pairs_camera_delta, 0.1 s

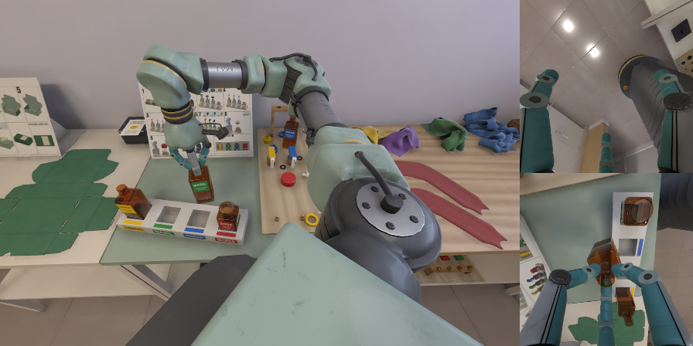R -171 -19 545, 0 68 74, -61 59 -54, 18, tips 0 -18 146, 15 9 147, -14 8 146. L -485 393 64, 0 68 74, 14 -73 67, 142, tips 0 82 147, 71 -41 147, -71 -41 147. Base. Head -52 47. Camera 590, 0 -68 -74

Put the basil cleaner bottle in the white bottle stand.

R: position x=-71 y=+21 z=-25 rotation rx=+0.0 ry=+9.8 rz=+11.3 grip=-15 thumb thumb_x=+0 thumb_y=+16 thumb_z=-8 index index_x=-20 index_y=-12 index_z=-12 middle middle_x=+19 middle_y=-10 middle_z=-12 | L: position x=+0 y=+0 z=+0 rotation rx=+0.1 ry=+0.0 rz=+0.0 | base forward=+0 left=+0 turn_left=+0.0 | head pan=+0.1 tilt=+0.0
